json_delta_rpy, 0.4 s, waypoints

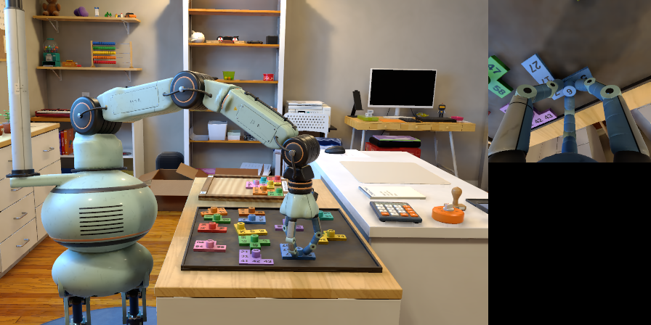R -551 -468 750, -2 -1 -100, -98 -20 2, 22, tips 0 -19 147, 16 9 147, -17 10 147. Base. Camera -1521 -6 1197, 93 -30 -21, -30 -95 2

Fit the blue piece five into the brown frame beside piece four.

{"arm": {"position": {"x": 0.2, "y": 0.0, "z": 6.2}, "rotation": {"roll": -0.1, "pitch": 0.1, "yaw": 0.0}, "grip": 0.03, "thumb": {"thumb_x": 0.0, "thumb_y": 0.2, "thumb_z": 0.1}, "index": {"index_x": -1.5, "index_y": 0.0, "index_z": 0.2}, "middle": {"middle_x": 5.9, "middle_y": -2.7, "middle_z": 0.1}}}
